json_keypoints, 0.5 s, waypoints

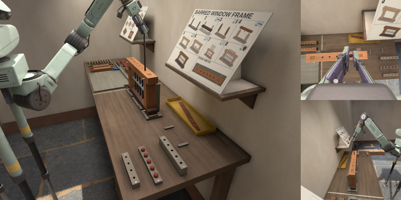R 800 91 494, 50 -3 -86, -6 -100 0, 9. Base. Camera 444 -871 622, 33 81 -48, 93 -38 0
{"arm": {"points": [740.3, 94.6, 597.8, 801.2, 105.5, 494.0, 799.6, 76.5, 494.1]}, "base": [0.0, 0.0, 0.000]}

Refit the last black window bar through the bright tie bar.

{"arm": {"points": [742.4, 94.3, 470.8, 801.3, 101.3, 365.9, 800.2, 81.1, 365.9]}}
